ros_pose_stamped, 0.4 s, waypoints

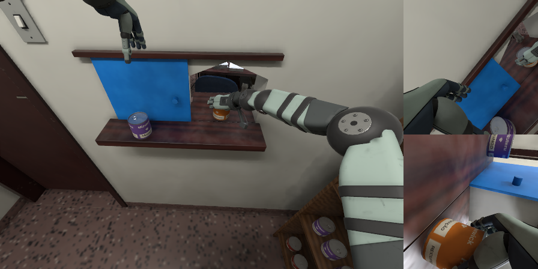R 732 -54 56, 74 -12 -67, 16 99 0, 81, tips 13 -10 103, 17 89 104, 4 89 105, -10 90 102. L 549 184 340, 0 0 -100, -100 0 0, 81, tips 13 10 103, 18 -89 104, 3 -89 105, -11 -90 102. Camera 137 4 475, 71 3 -71, 5 -100 0
right_pose: {position: {x: 0.7317, y: -0.0544, z: 0.0560}, orientation: {x: 0.075, y: 0.910, z: -0.034, w: 0.407}}
right_gripper: {position: 0.0806}
right_thumb: {thumb_x: 0.0126, thumb_y: -0.0104, thumb_z: 0.1033}
right_index: {index_x: 0.0175, index_y: 0.0889, index_z: 0.1043}
right_middle: {middle_x: 0.0036, middle_y: 0.0892, middle_z: 0.1053}
right_ring: {ring_x: -0.0104, ring_y: 0.0901, ring_z: 0.1021}
left_pose: {position: {x: 0.5486, y: 0.1840, z: 0.3400}, orientation: {x: 0.707, y: -0.707, z: -0.001, w: 0.001}}
left_gripper: {position: 0.0806}
left_thumb: {thumb_x: 0.0126, thumb_y: 0.0103, thumb_z: 0.1033}
left_index: {index_x: 0.0178, index_y: -0.0890, index_z: 0.1043}
left_middle: {middle_x: 0.0034, middle_y: -0.0895, middle_z: 0.1053}
left_ring: {ring_x: -0.0106, ring_y: -0.0901, ring_z: 0.1021}

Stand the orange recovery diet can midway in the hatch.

right_pose: {position: {x: 0.6422, y: -0.0465, z: 0.0919}, orientation: {x: 0.075, y: 0.910, z: -0.034, w: 0.407}}
right_thumb: {thumb_x: 0.0124, thumb_y: -0.0106, thumb_z: 0.1025}
right_index: {index_x: 0.0174, index_y: 0.0891, index_z: 0.1046}
right_middle: {middle_x: 0.0036, middle_y: 0.0894, middle_z: 0.1052}
right_ring: {ring_x: -0.0103, ring_y: 0.0901, ring_z: 0.1021}
left_pose: {position: {x: 0.5483, y: 0.1839, z: 0.3402}, orientation: {x: 0.707, y: -0.707, z: -0.001, w: 0.001}}
